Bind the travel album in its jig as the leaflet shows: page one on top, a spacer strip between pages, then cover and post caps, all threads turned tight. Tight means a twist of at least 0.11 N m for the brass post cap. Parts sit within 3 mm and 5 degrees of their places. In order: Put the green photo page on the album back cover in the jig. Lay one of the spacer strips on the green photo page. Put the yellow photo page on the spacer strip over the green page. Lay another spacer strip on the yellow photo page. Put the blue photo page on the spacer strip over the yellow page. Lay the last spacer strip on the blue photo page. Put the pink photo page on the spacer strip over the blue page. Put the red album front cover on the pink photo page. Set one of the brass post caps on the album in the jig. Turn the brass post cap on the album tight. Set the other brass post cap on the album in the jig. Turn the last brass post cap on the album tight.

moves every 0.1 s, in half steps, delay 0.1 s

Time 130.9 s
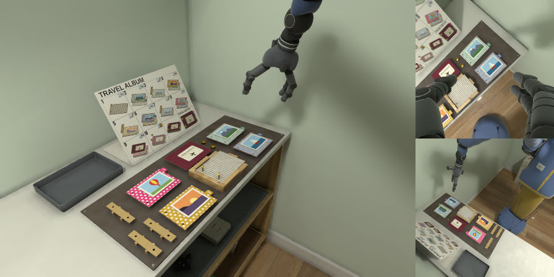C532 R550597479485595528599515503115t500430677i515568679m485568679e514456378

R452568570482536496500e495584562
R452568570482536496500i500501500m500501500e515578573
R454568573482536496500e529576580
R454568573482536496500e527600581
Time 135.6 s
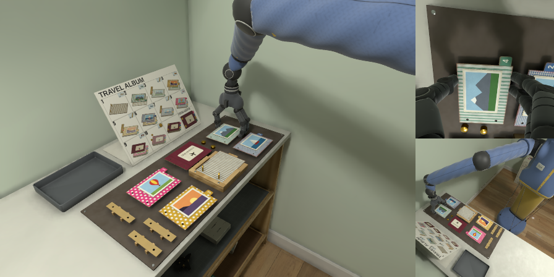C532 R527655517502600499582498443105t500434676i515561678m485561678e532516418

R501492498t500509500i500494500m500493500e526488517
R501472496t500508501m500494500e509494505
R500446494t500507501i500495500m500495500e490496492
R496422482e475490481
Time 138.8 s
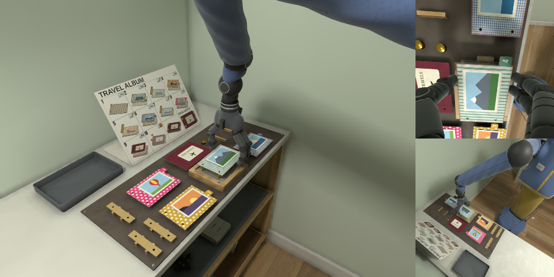C532 R520646457500600499580499441106t500433677i515562678m485562678e497488375

R501506498
hold
R499498497
hold
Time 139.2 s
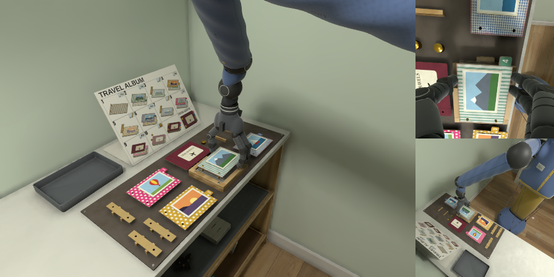C532 R520648457500600499580499441106t500433677i515562678m485562678e497489376

R499498496
hold
hold
R501496498
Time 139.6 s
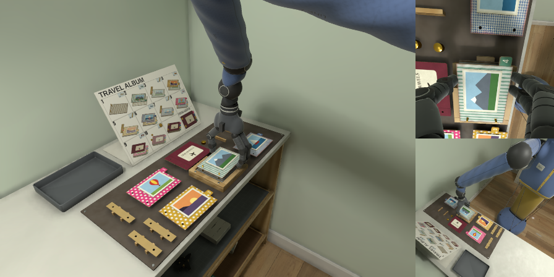C532 R520648457500600499580499441106t500433677i515562678m485562678e497489376

R503496499
hold
R499498497
hold
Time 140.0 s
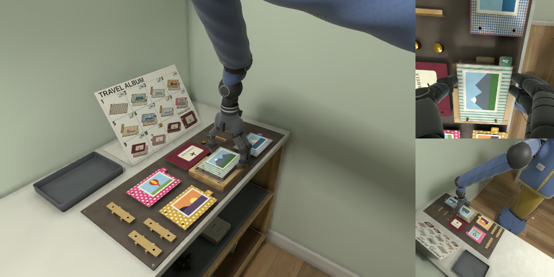C532 R520648457500600499580499441106t500433677i515562678m485562678e497489376

R499498497
hold
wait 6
R499500497t500503500i500497500m500497500
R499504497t500501500i500500501m500500501
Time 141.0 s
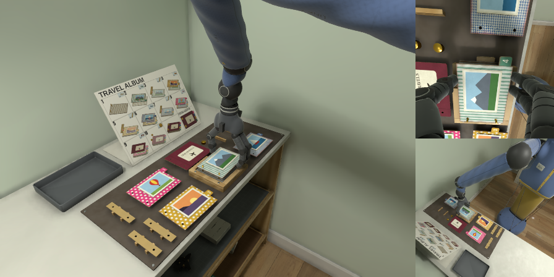C532 R520649457500600500580499441106t500433676i515562678m485562678e497489376

R501506496t500498500i500502500m500502500
R501502496t500497500i500503500m500503500
Rt500496500i500504500m500504500
R499498497t500495500i500506500m500506500
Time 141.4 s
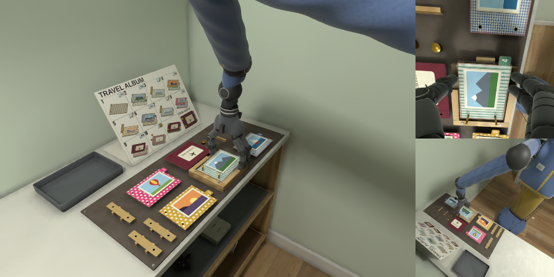C532 R520650457500600499580499441112t500430676i515565678m485565678e496490376

Rt500498500
hold
Rt500501500
hold
Re507500511
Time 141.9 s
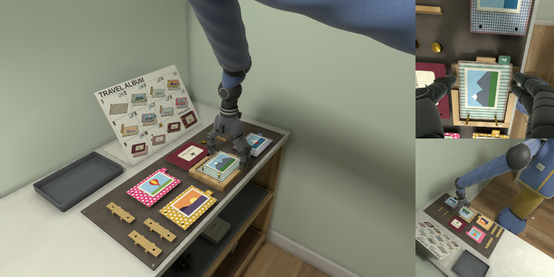C532 R520650457500600499580499441118t500429676i515569678m485569678e496490376

Re515488518
R501496498e523478525
Re526476528
R501490496e521478520
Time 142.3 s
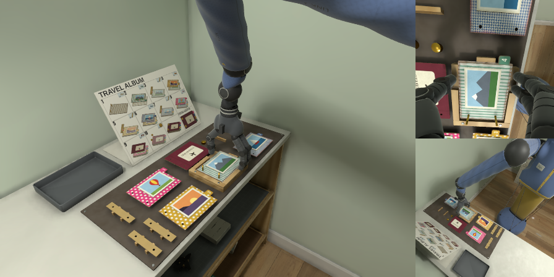C532 R520650457500600499580499441118t500429676i515569678m485570678e501485380

R499468496e506482500
R493448489
R478438467
R465444443500502500500
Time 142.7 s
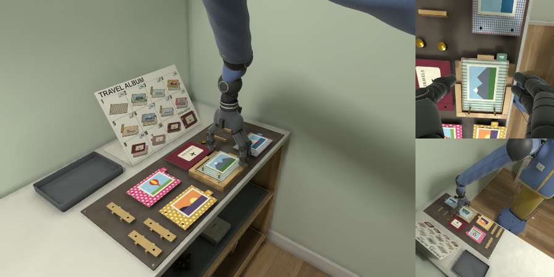C532 R518641454500600500580500441118t500429676i515569678m485570678e500478374

R454468425500504500500e489458452
R463490441e500470477
R484498473e504490499
hold
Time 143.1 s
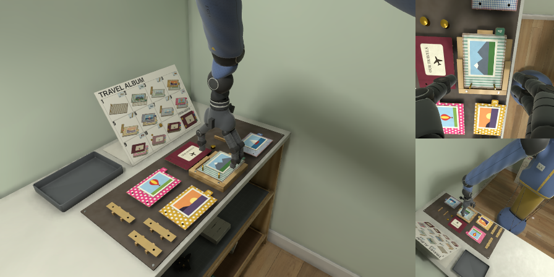C532 R511637443500600500579500439118t500429676i515569678m485570678e498471366

R500498500498500499500
hold
hold
hold
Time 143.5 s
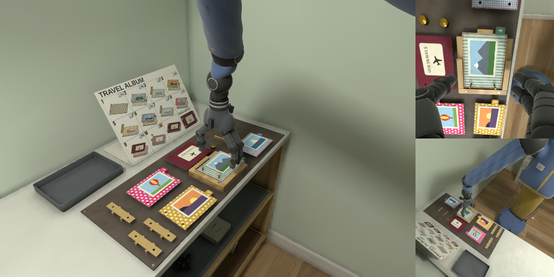C532 R511637443501600499579499439118t500429676i515569678m485570678e498470366

hold
R501498498 B499501504
B496502515
B493503529
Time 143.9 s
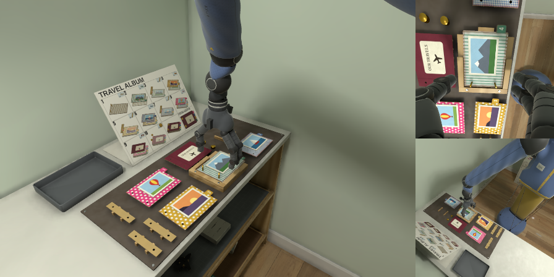C532 R507638441500600499581499441118t500429676i515569678m485570678e496470364

B490505541
B487506552
B485507561
B483508568
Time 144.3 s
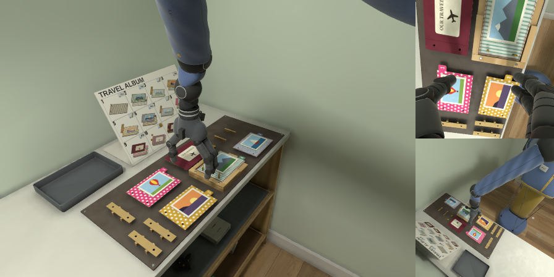C532 R480637422501600499589499454118t500429676i515569678m485570678e481470344

B482508572
B481508575
B482507572
B483507568
